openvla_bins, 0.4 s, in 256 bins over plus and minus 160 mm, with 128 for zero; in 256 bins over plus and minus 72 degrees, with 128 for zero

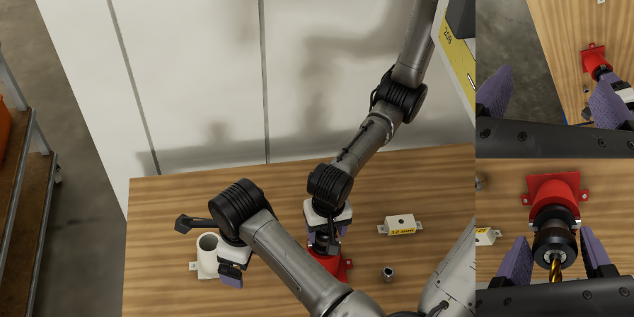R 198 162 1253, 7 63 77, -98 19 -7, 58. L 8 178 1020, 4 58 81, 35 -77 54, 94. Base. Camera 1262, -7 -63 -77

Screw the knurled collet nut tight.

128 128 128 122 76 65 158 128 128 128 128 128 128 255 128 128 128
